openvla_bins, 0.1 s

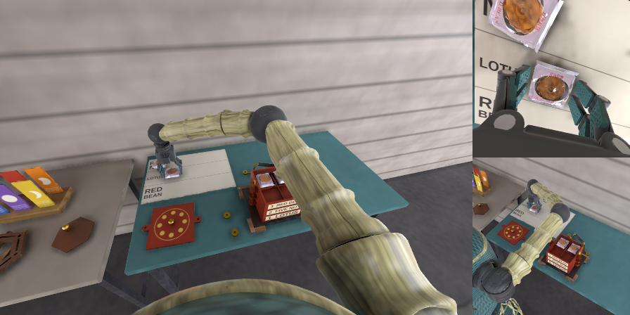R -331 69 922, 0 75 66, 97 -17 19, 78. Base. Head -10 41. Camera 694, 0 -75 -66

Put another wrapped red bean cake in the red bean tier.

128 128 128 128 128 128 113 128 128 128 128 128
